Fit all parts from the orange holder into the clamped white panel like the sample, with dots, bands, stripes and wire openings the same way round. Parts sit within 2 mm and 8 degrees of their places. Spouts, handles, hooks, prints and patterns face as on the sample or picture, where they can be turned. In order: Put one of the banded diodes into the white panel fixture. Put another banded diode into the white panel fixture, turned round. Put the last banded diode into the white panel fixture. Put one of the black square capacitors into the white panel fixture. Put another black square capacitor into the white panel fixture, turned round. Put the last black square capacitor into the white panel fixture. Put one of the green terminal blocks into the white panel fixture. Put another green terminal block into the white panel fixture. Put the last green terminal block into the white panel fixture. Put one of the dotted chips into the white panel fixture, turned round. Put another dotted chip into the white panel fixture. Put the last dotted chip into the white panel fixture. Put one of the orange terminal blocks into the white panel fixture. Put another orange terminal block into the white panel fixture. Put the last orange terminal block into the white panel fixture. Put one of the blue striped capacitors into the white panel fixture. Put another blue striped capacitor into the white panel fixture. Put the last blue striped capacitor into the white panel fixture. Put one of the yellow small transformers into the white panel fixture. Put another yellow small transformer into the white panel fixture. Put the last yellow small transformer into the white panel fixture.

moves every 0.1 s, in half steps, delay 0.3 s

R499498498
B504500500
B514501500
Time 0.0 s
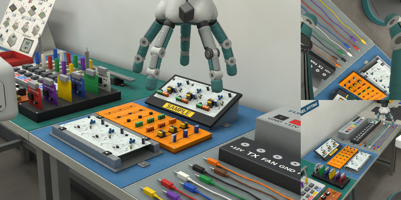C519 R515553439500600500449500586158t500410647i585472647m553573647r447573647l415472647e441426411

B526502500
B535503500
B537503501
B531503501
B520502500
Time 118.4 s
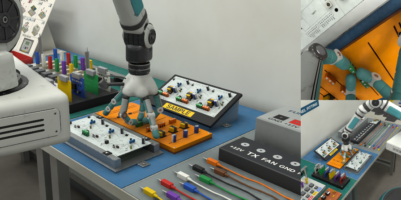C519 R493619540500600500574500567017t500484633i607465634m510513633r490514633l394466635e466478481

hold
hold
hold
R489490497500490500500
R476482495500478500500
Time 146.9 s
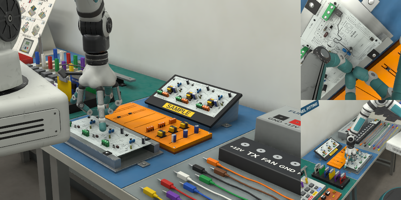C519 R467612535502600501588498547006t500490632i611463631m507508633r493509633l397466638e450467478

R548500415501500495500
R547502418501500495500
R542506428
R535508441501500497500
R527508455
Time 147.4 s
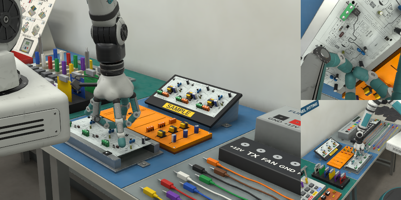C519 R482612510506600504588493547006t500490632i611463631m507508633r493509633l397466638e459459466

R518508467501500497500
R511508480
R505506488
R502506492
R501508495
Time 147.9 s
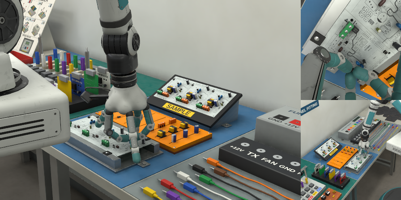C519 R488615500508600504588491547006t500490632i611463631m507508633r493509633l397466638e463458463

hold
hold
R499498498
hold
hold
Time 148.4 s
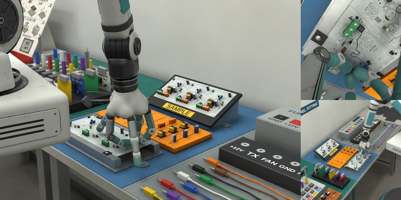C519 R489617499508600504588491547006t500490632i611463631m507508633r493509633l397466638e465460464

R499504498
R499508498
hold
Rl494498495
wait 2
R499496498l495498495
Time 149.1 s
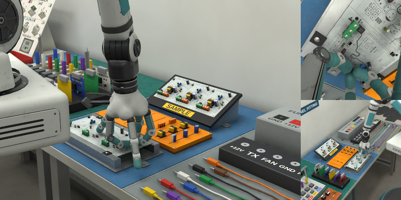C519 R489618499508600504588491547006t500490632i611463631m507508632r492509633l397466638e465460464

R499490498l495498495
R495482503l495498495
R492478509
R483480526
R474484543499500503500
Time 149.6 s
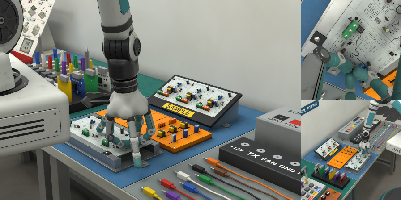C519 R489617499508600504588491547006t500490632i611463631m507508633r492509633l394465635e465460464

R463488560498500504500
R454490573498500504500
R448494583499500505500
R444496587499500505500
R444498587499500505500
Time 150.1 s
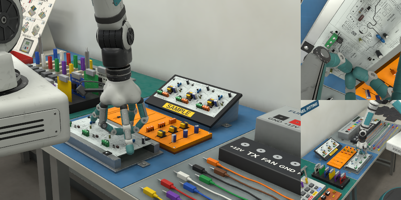C519 R483613509507600503588493547006t500490632i611463631m507508633r492509633l394465635e459459466

R446498586499500505500
R452498578
R459496565500500504500
R468496548500500504500
R478498534
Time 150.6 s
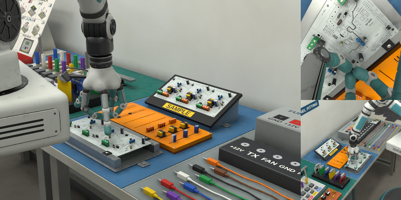C519 R468612533502600501588498547006t500490632i611463631m507508633r492509633l394465635e451466476

R488500516
hold
hold
hold
R502496499500494500500
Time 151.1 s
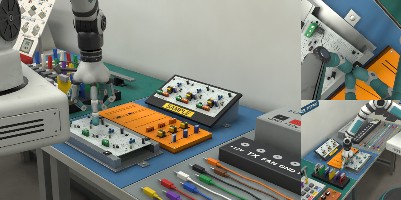C519 R460612545500600500588500547006t500490632i611463631m507508633r492509633l394465635e448471481

R503496501500488500500
R506498503500482500500
R509498504500474500500
R513498506500462500500
R518498511500450500500
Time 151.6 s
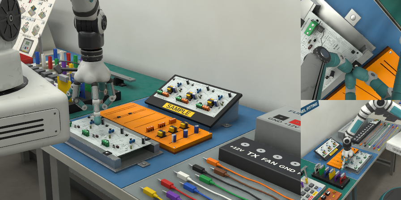C519 R461612546500600500586500551006t500490632i611463631m507508633r492509633l394465635e448471481

R521498516500438500500
R523498517500430500500
R526498517502426499500
R526498517502424499500
R524496518500422500500
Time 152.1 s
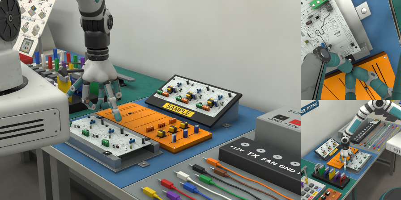C519 R465612549500600500558500581006t500490632i611463631m507508633r492509633l394465635e450473483

R524498518500422500500
R526498517500424500500
R526498517500424500500
R524498518502424499500
R524498518502424499500
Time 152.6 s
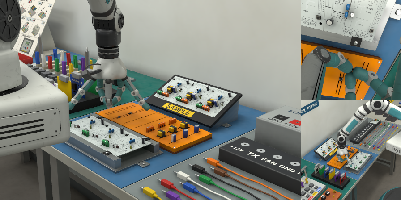C519 R472612555500600500490500599006t500490632i611463631m507508633r492509633l394465635e453477485

R527496519502422499500
R526498517500422500500
R526498517500424500500
R526498517502424499500
R526500517502422499500
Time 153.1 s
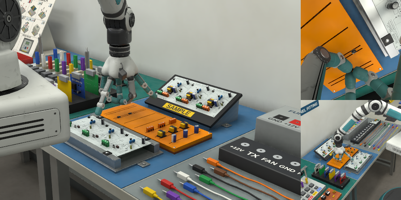C519 R480612560500600500426500567006t500490632i611463631m507508633r492509633l394465635e457482487

R526504517499422498500
R524508518499424498500
R524510518502426499500
R523508517503430501500
R520508514500438500500
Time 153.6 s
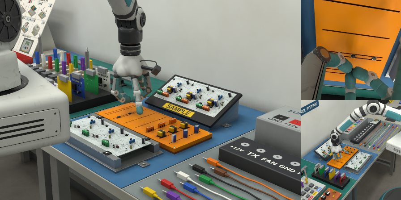C519 R487613566500600500400500499006t500490632i611463631m507508633r492509633l394465635e460488489

R515512510500452500500
R510514506502464499500
R508514502502480499500
R503510501502492499500
R499510498500496500500
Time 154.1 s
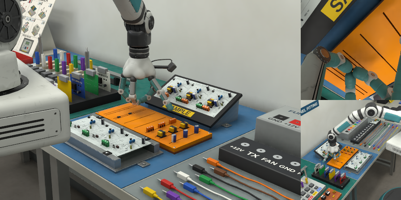C519 R493616571500600500418500442006t500490632i611463631m507508633r492509633l394465635e463496491

R498508497
R501504497
hold
hold
R498498497
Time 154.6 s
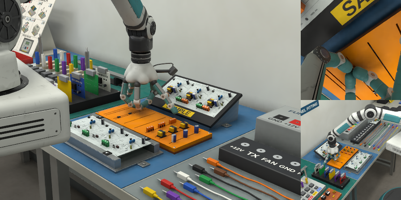C519 R494620571500600500425500434006t500490632i611463631m507508633r492509633l394465635e464500492

hold
hold
hold
R501498497
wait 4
R500496496
hold
R499498498
R498498501
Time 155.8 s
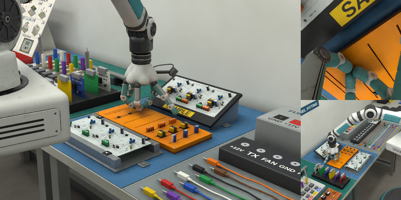C519 R494621571500600500425500434006t500490632i611463631m507508633r492509633l394465635e464500492

hold
hold
hold
R499502498
R499506498
hold
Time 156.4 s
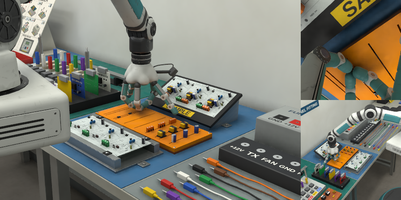C519 R494621572500600500425500434006t500490632i611463631m507508633r492509633l394465635e464500492

hold
Rl494499495
hold
Rt500501499r501499499l496499497
Rm500499500r501500500l501500501
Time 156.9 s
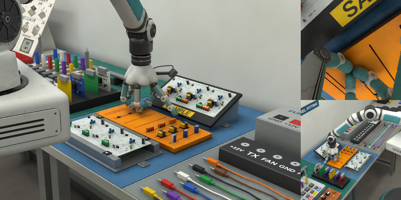C519 R494622572500600500425500434006t500490632i611463631m507508633r492509633l393465635e464501493

Rt500499500m500501500r500501500l504501504
Rr499501500
Rt500498500m501501500r499501500
Rt500495501i501500499m502504500r498503500l499499499
Rt500492501m504506500r496506500l496499497
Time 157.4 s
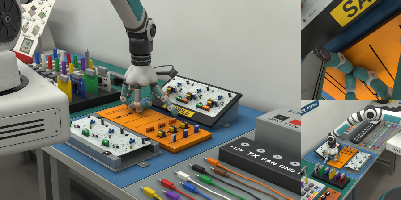C519 R494622572500600500425500434006t500490631i611463631m507508633r492509633l391465633e464501493

Rt500492501i502500499m504507500l496499496
Rl497499497
Rr499502500l497499497
hold
Ri501500499
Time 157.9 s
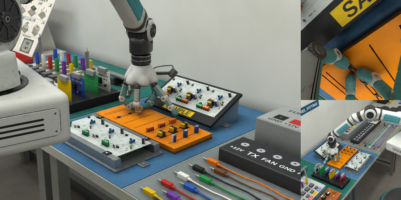C519 R494622572500600500425500434021t500482633i613463629m511514633r489515632l391465632e464501493

Rl496499496
R501490497
R501482497
R499476498500498500500i503499497l497499497
R499476498
R499484498
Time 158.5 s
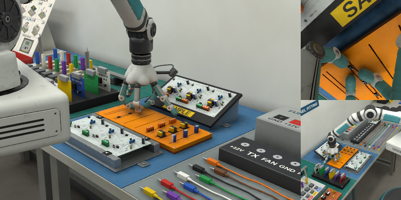C519 R494621572500600500425500434024t500480633i611464631m512516633r488516632l390464632e464500493

Rl496499497
hold
Rl498499498
hold
hold
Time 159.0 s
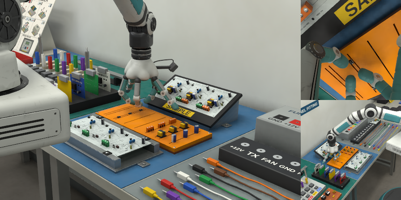C519 R494617572500600500426500433024t500480633i612464630m512516633r488516632l388464630e464498492

R499502498t500503500i501500499m498497500r502498500
R498508497t500502499m499498499r501499499
R498512497t500507495i499501501m496494495r504495496l503501502
R499510498t500502500i501499499m499498500r501498500l501500500
R499508498t500503499i501499499m498497499r502498499l501500500
R499506498t500507496i499500500m496494496r504494496l504501503
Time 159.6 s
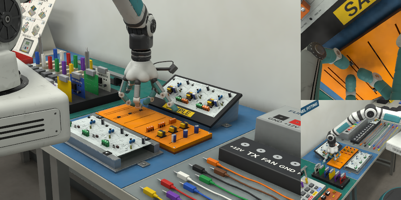C519 R494619572500600500426500433019t500483631i611464631m510514632r489514631l388463630e464499492

R499504498t500500501i502500498m500500501r500500501l498500499
R500504496t500502499i500500499m498498499r502498499l500500501
R500504496t500495504i503499497m502503503r498503503l497499498
R500504496r499502502
R499500498
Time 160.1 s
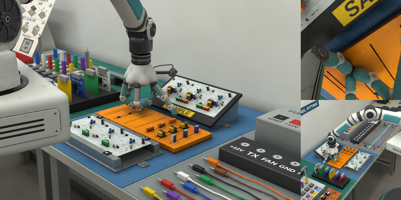C519 R494622572500600500426500433010t500487630i611464631m508510630r492511630l388464630e464501493

Rt500499501
Rm500501501
hold
Rt500501501m499499501r501499501
Rt500505500m497496500r503496500
Rr503496500
Rt500505500m497496500r503496500
Rt500505500m497496500r503496500
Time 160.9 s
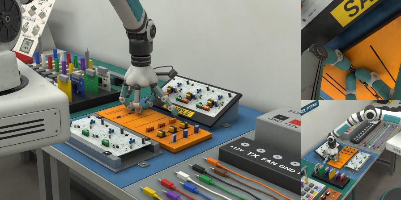C519 R494622572500600500426500433014t500485633i612463629m509512633r491512633l387463629e464502493

Rt500501500m499500500r501500500
Rt500501498i498501502m498499498r502498498l501500501
Rt500501497i496501503m498499497r502498497l503501503
Ri495502504l505502504
Ri495502504m498499499r502499499l505502504
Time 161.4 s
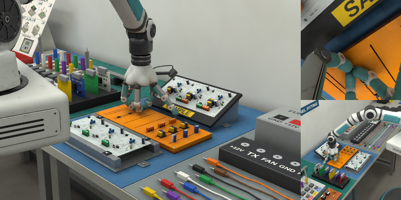C519 R494622572500600500426500433005t500490633i612463629m507508634r493508634l387463629e464501493

Rt500502499l504502503
Ri497501503l506502505
hold
Ri497501503l506502504
Ri495501504l502501501
Ri494502504
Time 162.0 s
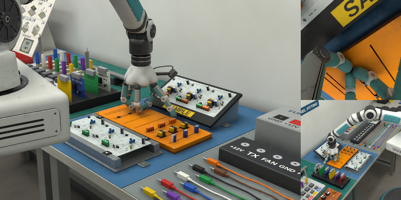C519 R494622572500600500426500433005t500489632i606466634m507508632r493508632l394466635e464501493

Rl501500501
Ri503499498r502499498l499499499
Ri503499498m499500500r502500499
Rm499500499
Ri503500498
Rl499500499
Ri502499498l499500499
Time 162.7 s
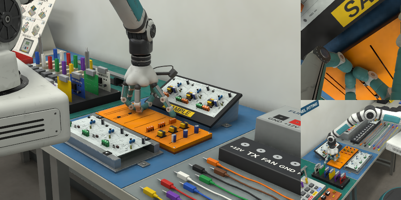C519 R494622572500600500426500433005t500490632i605465636m507508633r493508632l399467638e464501493

Ri501499499r501499500
Rl498499498
hold
hold
R500500496500510500500i501500498l492498493
R500500496500524500500
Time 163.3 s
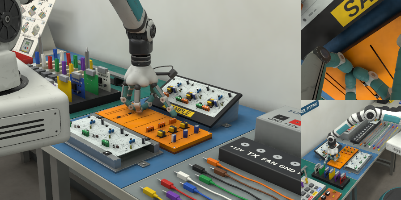C519 R494622572500600500426500433006t500490632i609464633m508509632r493508633l396466636e464501493

R501500497500536500500
R499500498500544500500
R500500496500548500500i501500500
R500500496500546500500i500500501
R500500496500528500500
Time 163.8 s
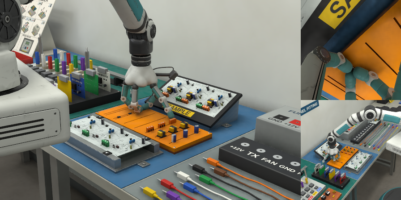C519 R494622572500600500412500453006t500490632i609464631m508509632r493508633l390465630e464502493

Ri500500501
R498496497500498500500
R498494497500492500500
R499494498502486499500i501500499
R501492497502482499500
